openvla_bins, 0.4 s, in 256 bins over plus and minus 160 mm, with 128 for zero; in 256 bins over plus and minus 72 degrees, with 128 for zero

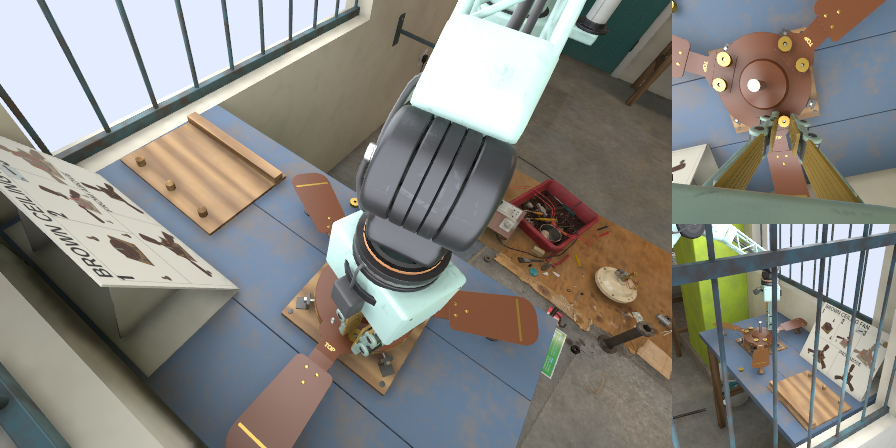R 33 164 526, -12 58 80, 54 72 -44, 21. Camera 610, 12 -58 -81

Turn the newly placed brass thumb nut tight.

128 128 128 127 131 132 0
